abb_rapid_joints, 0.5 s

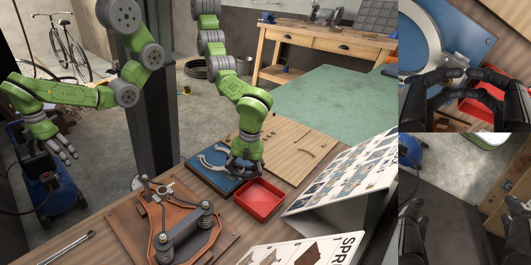R joints 92 -31 64 82 112 157 -10, 67 -525 845, 0 0 -100, 87 50 0, 126, tips 18 -74 147, 18 74 147, -18 74 147, -18 -74 147. L joints -32 42 17 40 137 123 19, 574 -110 842, 0 0 -100, 87 49 0, 3, tips 19 9 129, 18 -10 129, -18 -6 130, -18 6 130. Torso joints 674. Base. Camera 838 -564 1365, -59 57 -58, 69 72 1
T_ROB_R: MoveAbsJ [91.9,-30.8,64.4,82.3,112.2,156.7,-9.7], vmax, fine, tool0;
T_ROB_R: g_MoveTo 126.1;
T_ROB_R: Set_thumb [18.4,-73.8,146.7];
T_ROB_R: Set_index [18.4,73.7,146.7];
T_ROB_R: Set_middle [-18.4,73.7,146.7];
T_ROB_R: Set_ring [-18.4,-73.7,146.7];
T_ROB_L: MoveAbsJ [-31.9,42.2,17.2,39.5,137.3,122.7,18.6], vmax, fine, tool0;
T_ROB_L: g_MoveTo 3.0;
T_ROB_L: Set_thumb [18.7,9.1,128.8];
T_ROB_L: Set_index [18.4,-9.9,129.3];
T_ROB_L: Set_middle [-18.4,-6.1,129.9];
T_ROB_L: Set_ring [-18.4,5.9,130.1];
Set_torso [673.7];
Set_base [0.0,0.0,0.0];

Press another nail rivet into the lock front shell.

T_ROB_R: MoveAbsJ [92.1,-31.0,64.8,82.3,112.1,156.9,-10.0], vmax, fine, tool0;
T_ROB_L: MoveAbsJ [-31.9,40.4,19.7,40.7,135.9,125.6,16.8], vmax, fine, tool0;
T_ROB_L: g_MoveTo 0.0;
T_ROB_L: Set_thumb [18.7,5.0,128.8];
T_ROB_L: Set_index [18.4,-1.2,128.2];
T_ROB_L: Set_middle [-18.4,-1.4,128.2];
T_ROB_L: Set_ring [-18.4,1.6,128.1];
Set_base [0.1,0.1,0.0];
